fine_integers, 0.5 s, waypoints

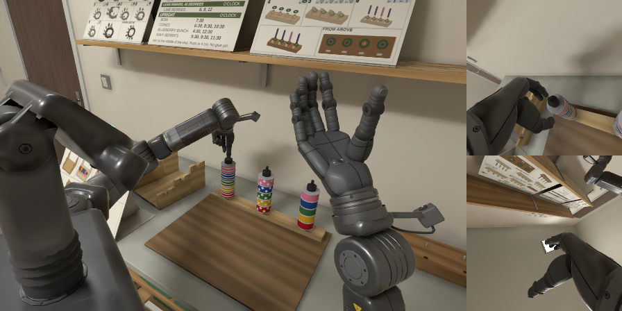R 368 -96 620, -7 7 99, 33 94 -5, 96, tips 15 -12 123, 21 106 124, 4 106 125, -13 107 122, -28 104 102. L 578 478 245, 5 1 -100, -44 -90 -3, 45, tips 15 -17 124, 24 -77 126, 6 -77 125, -10 -40 64, -22 -40 57. Base. Camera 39 -307 692, 53 73 -43, 82 -58 2
36752,-9578,61961,-610,-836,-3356,9600,1502,-1207,12306,2110,10569,12423,395,10636,12531,-1254,10674,12161,-2815,10440,10220,57842,47828,24544,-30371,7138,-804,4511,1459,-1656,12426,2405,-7657,12561,628,-7677,12522,-986,-4049,6378,-2186,-3968,5728,0,0,0

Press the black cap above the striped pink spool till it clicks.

36751,-9555,61969,-613,-834,-3356,9600,1492,-1200,12307,2113,10562,12425,393,10631,12533,-1256,10666,12164,-2816,10434,10224,57484,47418,23260,-30395,7134,-760,4503,1467,-1654,12427,2401,-7615,12556,581,-7635,12516,-986,-4050,6579,-2136,-3974,5903,-1,-2,0
